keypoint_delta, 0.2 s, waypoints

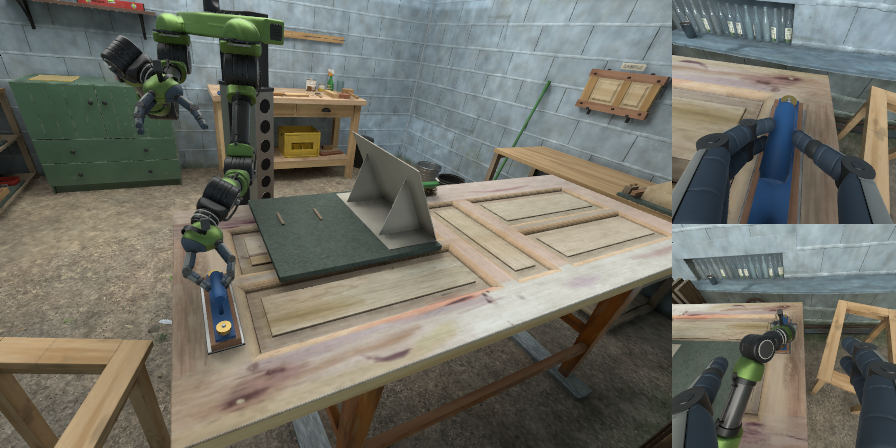R -383 216 779, 42 57 -70, -86 0 -51, 124, tips 0 -71 146, 12 70 147, -12 70 146. L -221 487 524, 44 54 -72, -86 3 -50, 18, tips 0 16 142, 12 -17 145, -12 -21 146. Base. Camera 1373, 5 51 86, 100 -10 0

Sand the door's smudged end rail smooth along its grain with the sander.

R500501499503500502495500498t500500500i500501500m500500500 L449509601512505510486506495t500478489i500520492m500523491 B500500500
